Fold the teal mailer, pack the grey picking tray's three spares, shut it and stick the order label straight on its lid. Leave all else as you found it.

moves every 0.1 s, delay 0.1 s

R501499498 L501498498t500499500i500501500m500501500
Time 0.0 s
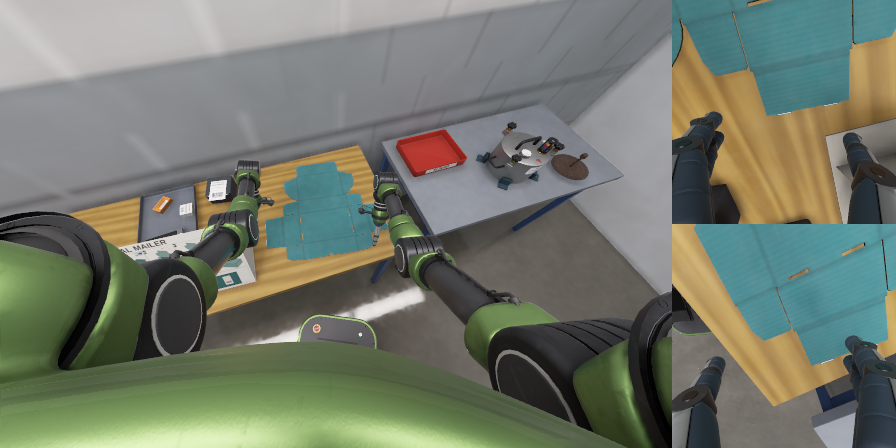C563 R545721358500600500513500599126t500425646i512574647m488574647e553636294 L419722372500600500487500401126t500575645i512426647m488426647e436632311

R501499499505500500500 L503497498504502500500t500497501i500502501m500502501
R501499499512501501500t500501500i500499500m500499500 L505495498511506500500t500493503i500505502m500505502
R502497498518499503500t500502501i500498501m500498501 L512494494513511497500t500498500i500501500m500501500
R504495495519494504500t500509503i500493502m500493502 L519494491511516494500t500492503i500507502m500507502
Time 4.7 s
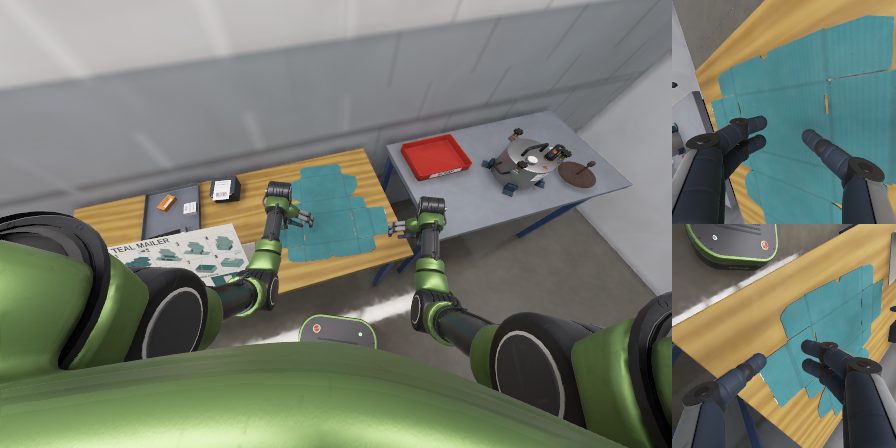C562 R565719350446584507417445511037t500472645i512527647m488527647e563652268 L469718363554584493417555511038t500528646i512473647m488473647e449652282

B549493542
B551493544
B550494544
B547494542
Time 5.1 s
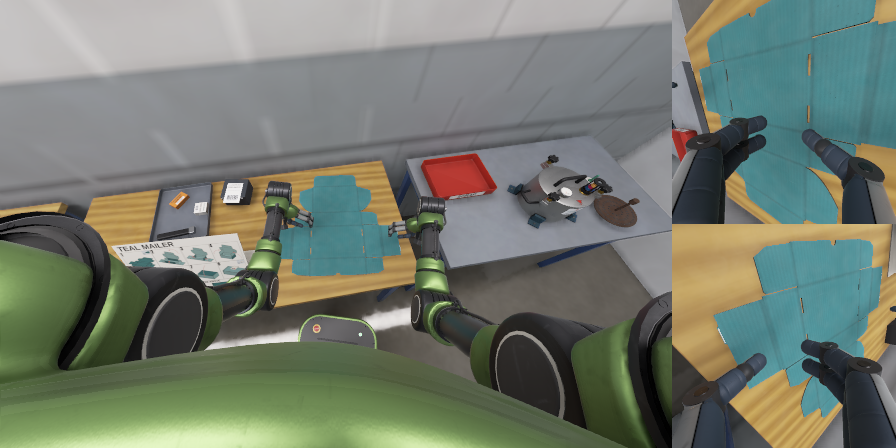C563 R565719348446584507417445511037t500472645i512527647m488527647e562652266 L468719361554584493417554511038t500528646i512473647m488473647e448652278

B542494538
B535495531
B526497523
B516498514
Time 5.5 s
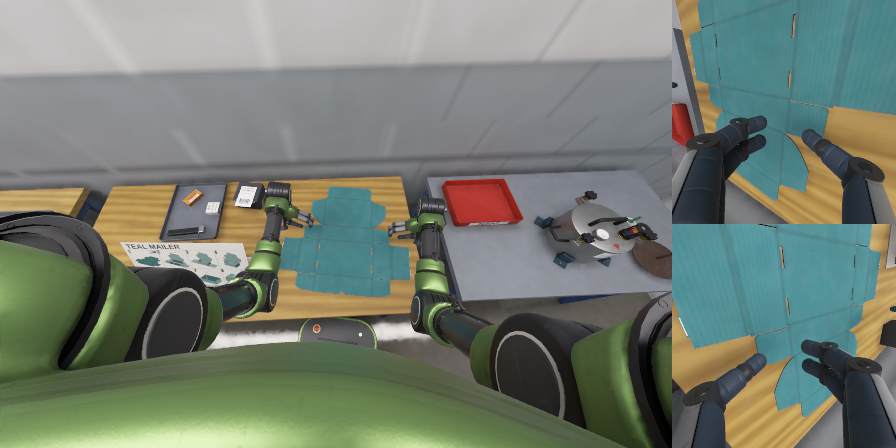C563 R565719347446584506417445511038t500472645i512527647m488527647e563652262 L468719360554584493417555511038t500528646i512473647m488473647e449652276

hold
hold
hold
hold
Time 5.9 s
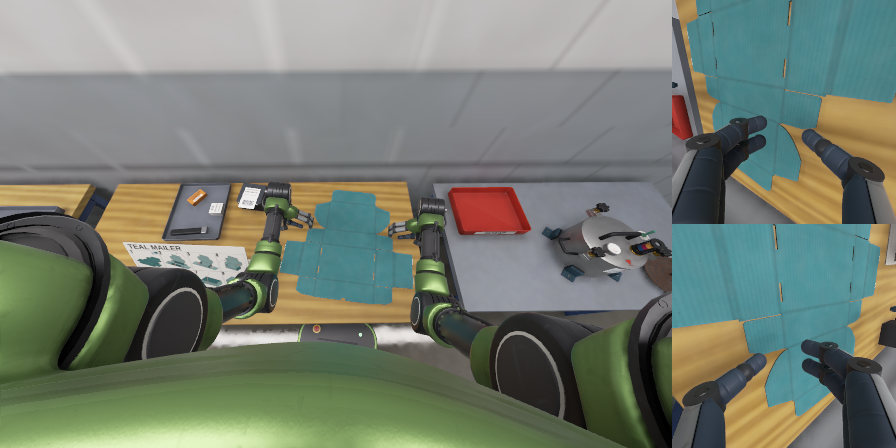C563 R565719348446584507417445511038t500472645i512527647m488527647e563652261 L468719360554584493417555511038t500528646i512473647m488473647e449652276

hold
hold
hold
hold
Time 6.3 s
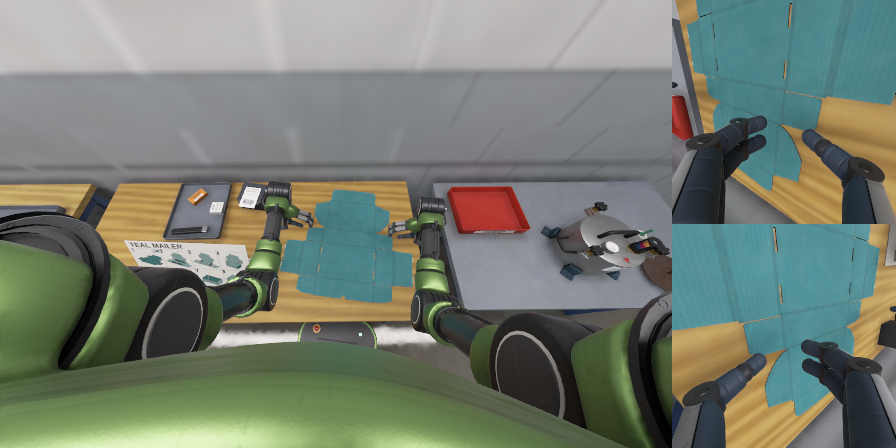C563 R565719348446584507417445511038t500472645i512527647m488527647e563652262 L468719361554584493417555511038t500528646i512473647m488473647e449652277

hold
hold
hold
hold
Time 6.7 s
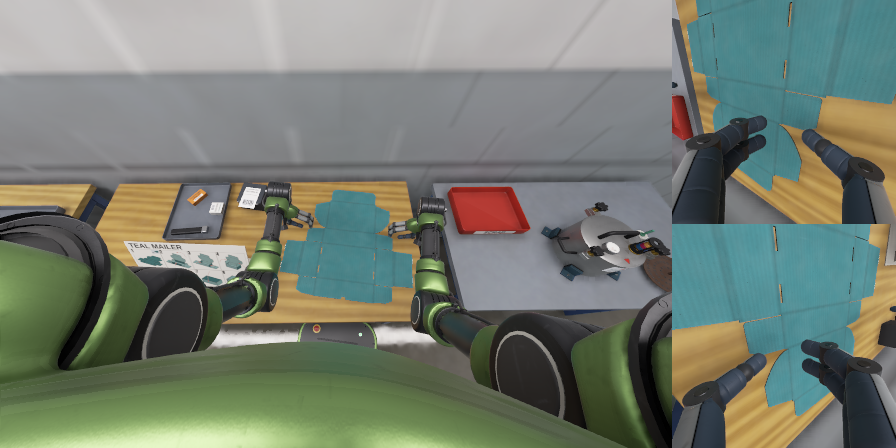C563 R565719348446584507417445511038t500472645i512527647m488527647e563652263 L468719361554584493417555511038t500528646i512473647m488473647e449652277

hold
R501519499 L501519500
R502538498 L501538499
R502549498 L501549498
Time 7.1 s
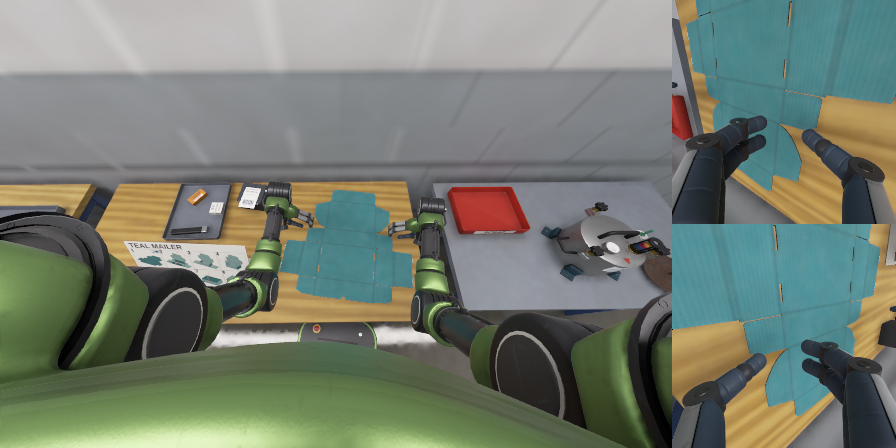C563 R565722348446584507417445511038t500472645i512527647m488527647e563652263 L469722361554584493417555511038t500528646i512473647m488473647e449652278

R502548499 L501548499
R501539499 L500539499
R500530499 L500530499
R500517499 L500517499
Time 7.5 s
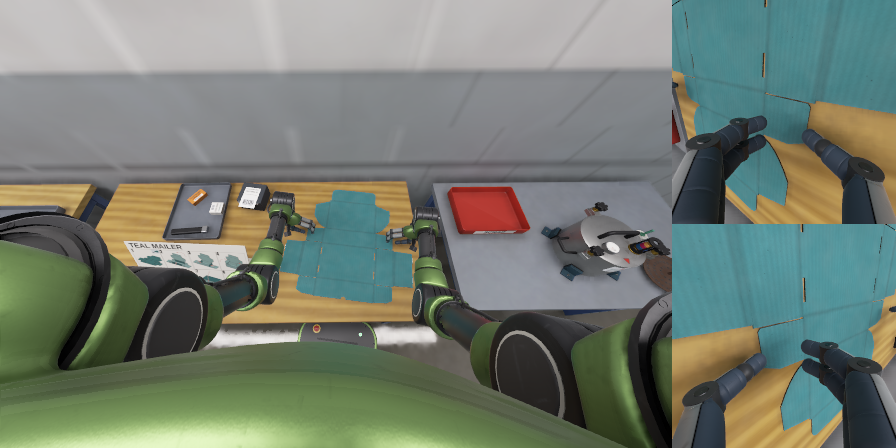C563 R566737348445583506417445511038t500472645i512527647m488527647e564650268 L469737361554584492417555511038t500528646i512473647m488473647e449650282

L500508499
R499504498
R498503498500500500500t500495502 Lt500504501
R498503498 L501503498t500506502
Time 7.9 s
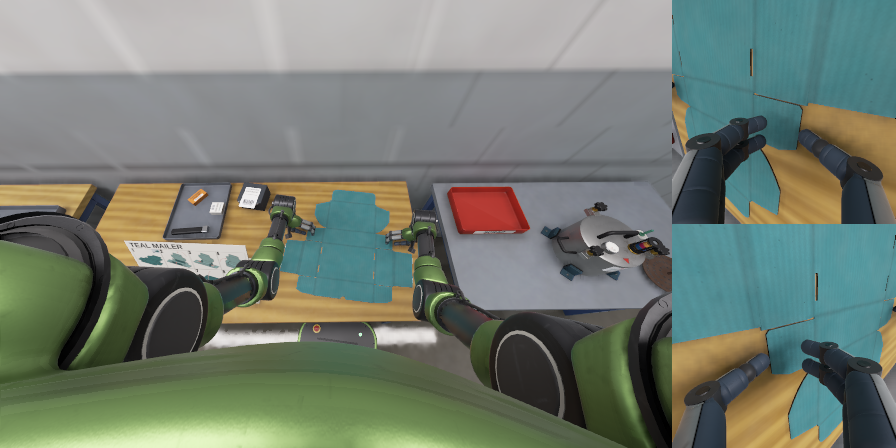C563 R567740349446584507417446511034t500476644i512527647m488527647e565650270 L469740362554584493417554511034t500524644i512473647m488473647e450650285

Rt500493503 Lt500507502
R496502498t500492503 L504502498t500508502
R492501499t500491503 L508501497t500509502
R487501500 L512500497t500509503
R485500500t500491502 L515500496t500509503
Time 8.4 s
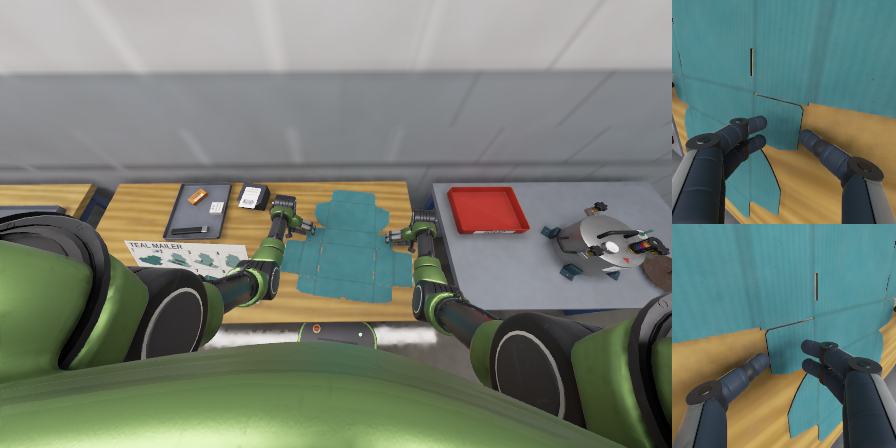C563 R566739349447584507416446511035t500474645i512527647m488527647e564650269 L470739362554584493416554511036t500526644i512473647m488473647e450650284

R486498500t500491502 L513497496
R490494499 L509494496t500507502
R492488499 L507488497
R493481499t500499500 L507481497t500500501
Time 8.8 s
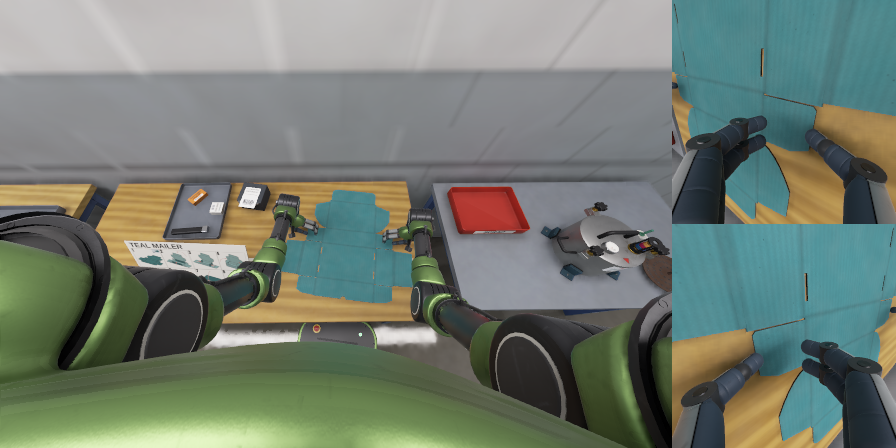C563 R562738350447584507416446511044t500466647i512527647m488527647e563651268 L473738361553584493416554511044t500534647i512473647m488473647e451650282

R492474499t500502500 L508474498t500498500
R489470499t500505499 L510470497t500494499
R485471499t500508499 L514471495t500492498
R480474501t500510498 L519474495t500490498
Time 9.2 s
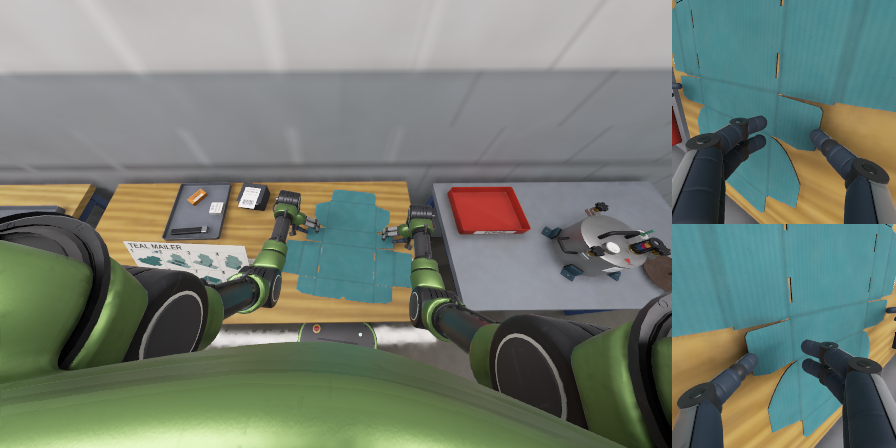C563 R560730349447584507416446511047t500462647i512527647m488527647e562652264 L475730360553584493416554511047t500537647i512473647m488473647e451651278

R476479502t500512498 L523479495t500489498
R472483502t500513498 L527484495t500489498
R484491501t500512499 L515491497t500489498
R509499498t500508499 L490499500t500492499
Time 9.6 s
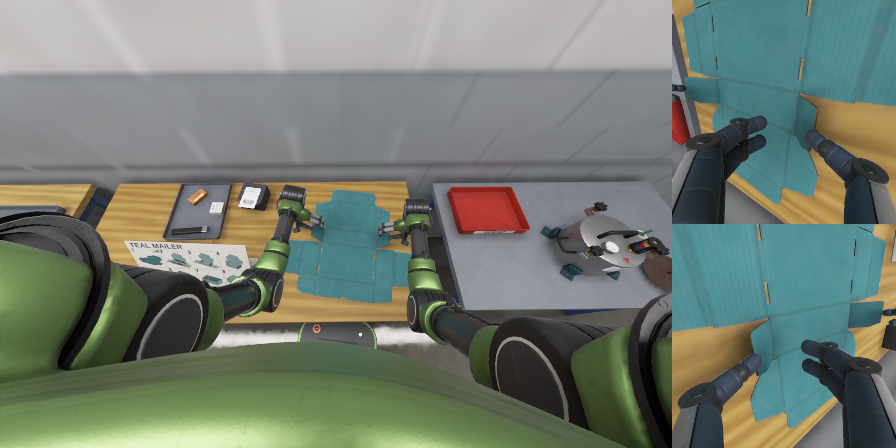C563 R554722351447585507416447511037t500473645i512527647m488527647e560652264 L482722360553585494416553511037t500527644i512473647m488473647e453652278

R532509495t500503500 L467509503t500497500
R543518493t500499501 L456518504t500501501
R537529493t500496501 L462529502t500505501
R523540494t500495501 L477540500t500505501
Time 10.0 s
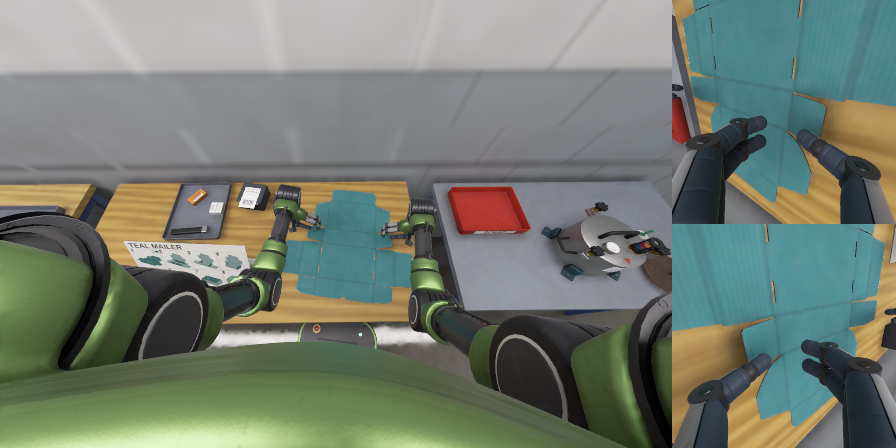C563 R563726349446584507417445511033t500477645i512527647m488527647e563651264 L472726361554584493417555511033t500523645i512473647m488473647e450651278

R501538498 L499538498t500504501
R478524502t500497500 L522524497
R463501504 L536501495
R460478504t500499500 L540478494
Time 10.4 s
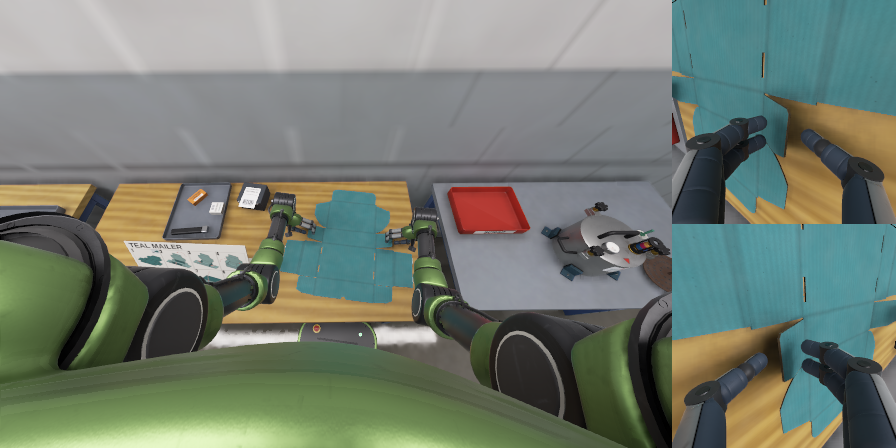C563 R562737349445584507417445511037t500472645i512527647m488527647e562651267 L473737360554584493417555511038t500528646i512473647m488473647e451651281

R457468504 L543468493
R450470504 L550470492
R444485505 L556485491
R441504507t500501500 L559504492
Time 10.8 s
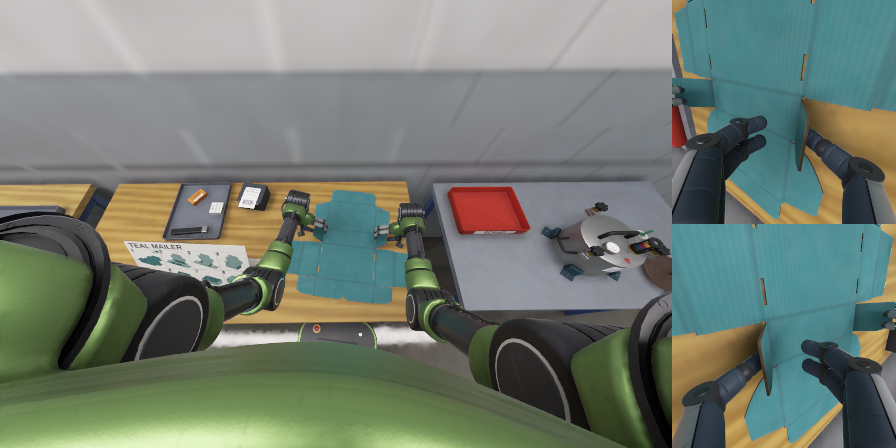C563 R547728351446584507417446511039t500471646i512527647m488527647e558651265 L488728359554584493417554511039t500529646i512473647m488473647e455651279

R448520507 L552520493
R460529505t500502500 L540529495
R475527502 L525526496t500498499
R487517499t500502500 L512516497
